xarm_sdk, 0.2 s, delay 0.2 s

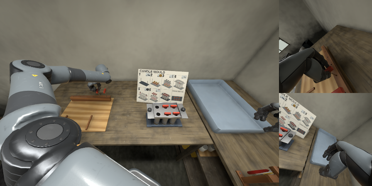R 511 -325 335, -1 -1 -100, 99 13 -1, 34, tips 17 22 123, 26 72 125, 6 72 124, -13 40 66. L 476 625 146, 0 0 -100, 46 -89 0, 10, tips 17 -31 124, 24 -58 125, 6 -57 125, -13 -40 66. Base. Head 27 45. Camera 123 37 682, 63 32 -70, 46 -89 0
right.set_servo_cartesian([510.6, -325.4, 335.4, -179.2, 0.6, 97.7])
right.set_gripper_position(301)
right.move_thumb(16.9, 21.5, 123.5)
right.move_index(25.8, 72.2, 124.6)
right.move_middle(5.6, 71.9, 124.2)
right.move_ring(-13.1, 40.4, 66.3)
left.set_servo_cartesian([476.0, 624.7, 146.4, -179.9, 0.0, 27.1])
left.set_gripper_position(84)
left.move_thumb(17.1, -31.4, 123.9)
left.move_index(24.4, -57.8, 125.1)
left.move_middle(5.6, -57.1, 125.2)
left.move_ring(-13.1, -40.4, 66.4)
base.move(0.0, 0.0, 0.0)
head.move(27.1, 44.6)

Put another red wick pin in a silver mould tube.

right.set_servo_cartesian([510.7, -325.4, 335.3, -179.2, 0.6, 97.7])
right.set_gripper_position(303)
right.move_thumb(17.2, 21.0, 123.5)
right.move_index(25.6, 72.1, 124.5)
right.move_ring(-13.3, 39.8, 66.2)
left.set_servo_cartesian([476.4, 624.4, 156.0, -179.9, 0.0, 27.1])
left.set_gripper_position(0)
left.move_thumb(18.1, -42.4, 120.6)
left.move_index(24.4, -53.7, 123.4)
left.move_middle(5.6, -52.9, 123.1)
left.move_ring(-13.2, -40.4, 61.7)
